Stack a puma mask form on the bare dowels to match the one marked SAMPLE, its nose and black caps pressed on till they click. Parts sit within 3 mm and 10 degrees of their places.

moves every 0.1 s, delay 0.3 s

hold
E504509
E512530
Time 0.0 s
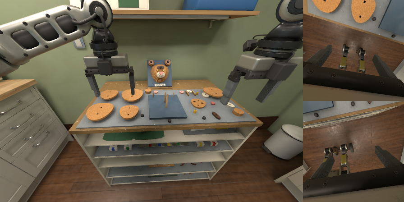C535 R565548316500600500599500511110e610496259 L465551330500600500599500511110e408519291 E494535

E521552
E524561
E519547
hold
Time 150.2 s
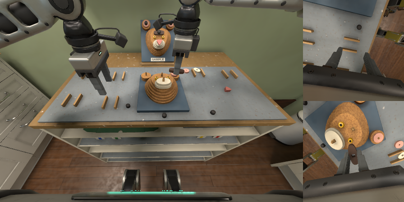C550 R515561339501600499515500599020e576507301 L457565317500600500500500400058e392527290 E500550

R495506503
R499503500
R500502500
hold
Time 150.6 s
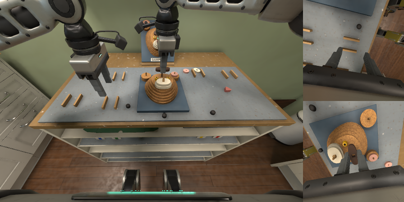C550 R507564343500600501499499600020e568509304 L456565317500600500500500400058e392528290 E500550

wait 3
R501500500
R501500501500499500500
R501502502
R501504501
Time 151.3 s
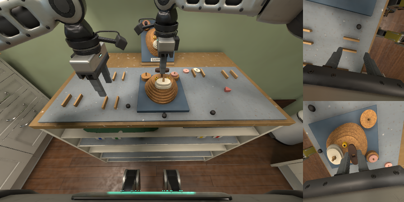C550 R507564343500600501499499600020e568509304 L457565317500600500500500400058e392528290 E500550

R501507500
R500508500
R500509501
R500510500
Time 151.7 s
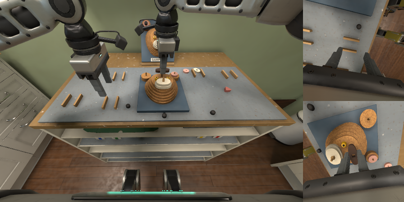C550 R508565343500600501498499600020e568510304 L457565317500600500500500400058e392528290 E500550

R500509500
R501507500
R501504500
hold
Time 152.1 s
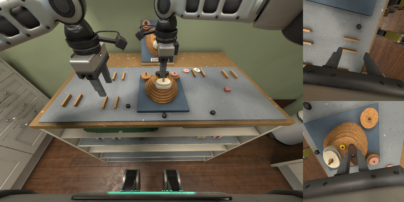C550 R508569343500600501498499600020e569512305 L457565317500600500500500400058e392528290 E500550

hold
R500500500500500500514
R500500500500500500508
hold
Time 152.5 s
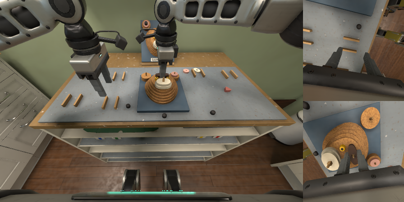C550 R508571343500600501498499600020e569512305 L457565317500600500500500400058e392528290 E500550

R500500500
hold
hold
hold
hold
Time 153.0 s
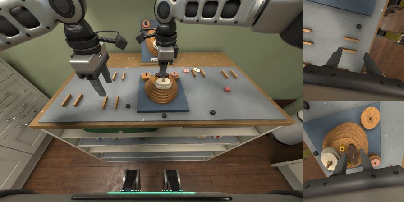C550 R508571343500600501498499600034e569512305 L457565317500600500500500400058e392528290 E500550

R500499500
R500496500
R501491501500501500500
R506485506500504501500
R513482513500508502519
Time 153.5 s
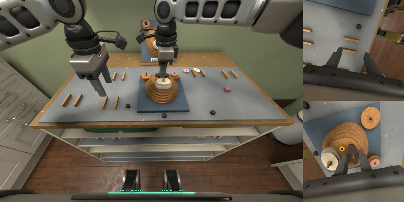C550 R508571343500600501498499600028e569512305 L457565317500600500500500400058e392528290 E500550

R525486523500514503500e509495496
R534493532500519504500
R540501537501523504500
R541509539501524504500
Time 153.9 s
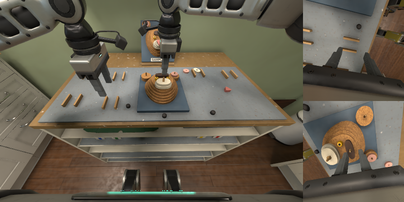C550 R512564347498600501507499600044e571510303 L457565317500600500500500400058e392528291 E500550

R541516540502524505500
R540521538502524504500
R538525535503522503500
R533527531503519503500e498515504
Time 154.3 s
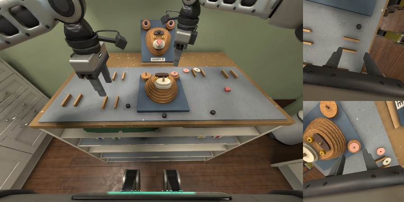C550 R529565363492600503540500592047e576515303 L457565317500600500500500400058e392528291 E500550

R524525523502513502500
R513519514502508501500
R505512507
R502506502
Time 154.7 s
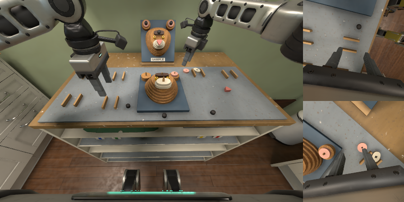C550 R543575376489599509564501577047e576520305 L457565317500600500500500400058e392528290 E500550

R499503500500500500500
R499501500
hold
hold
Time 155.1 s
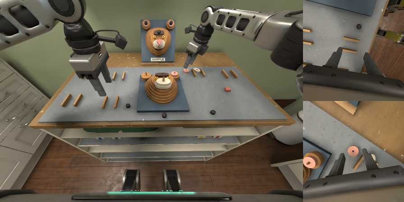C550 R547581380489599511569500572047e575524306 L457565317500600500500500400058e392528290 E500550

R500502500
R500505499
R499510499
R499514500
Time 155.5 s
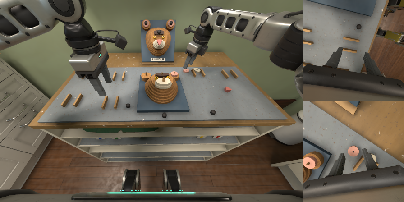C550 R547581380489599511570500572047e575524306 L457565317500600500500500400058e392528291 E500550

R499515500
R500512500
R501507500
R500504500500500500460
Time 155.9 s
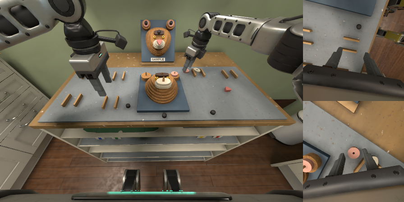C550 R546586380489599511570500572047e575527306 L457565317500600500500500400058e392528290 E500550

R500502500500500500460
R500501500500500500460
R500500500500500500490
R500499500500500500490
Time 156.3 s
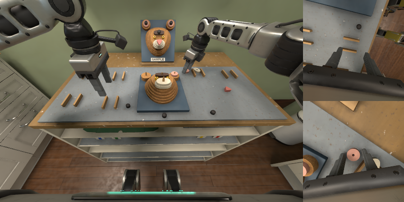C550 R546589380489599511570500572032e575528306 L457565317500600500500500400058e392528291 E500550

R500495500500500500490
R499490499
R491484496500501500500
R481480493500503500500
R465481488500505500500e495483499
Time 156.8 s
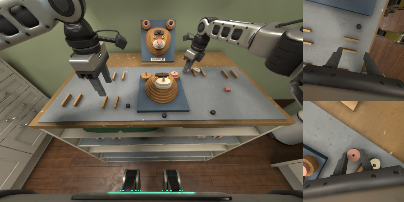C550 R546587380489599511570500572032e575527306 L457565317500600500500500400058e392528290 E500550

R452485482500506500500e490483501
R445488479500507500500e485487503
R443489479500507500500e479489504
R442490478500507500500e475488503
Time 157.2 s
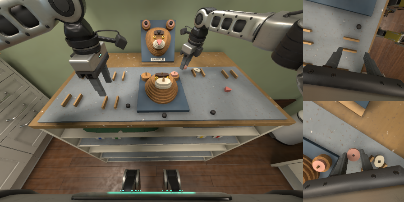C550 R535580376489599512573500568032e573521306 L457565317500600500500500400058e392528291 E500550

R442490478500508500500e470488503
R445490479499508500500e467490502
R449492481499507501500e467493501
R462497486500505501500
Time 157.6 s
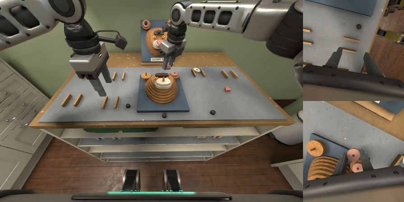C550 R510575366491599513580499560032e563515307 L457565317500600500500500400058e392528291 E500550

R476502491
R489504496500501500500
R497504499
R500503501
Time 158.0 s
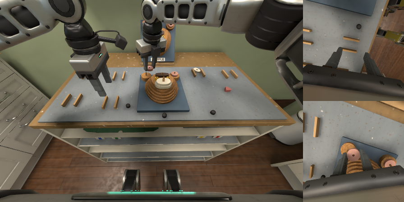C550 R491572359492599513585500552032e552514307 L457565317500600500500500400058e392528291 E500550

hold
R500500500
hold
hold
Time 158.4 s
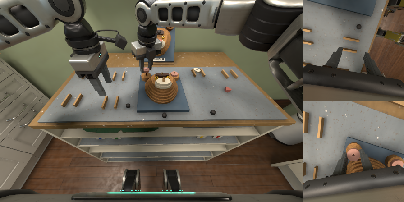C550 R489574359492599513586500551032e551514307 L457565317500600500500500400058e392528291 E500550

hold
R500501500
R500503500
R501505499
R501507500
R500509500
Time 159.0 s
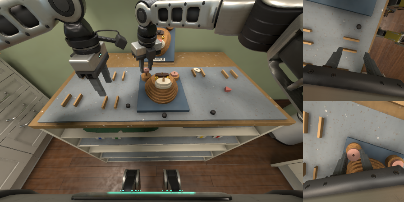C550 R489574359492599513586500552032e551515307 L457565317500600500500500400058e392528291 E500550

R500510500
R500509500
R500506500
R500504500
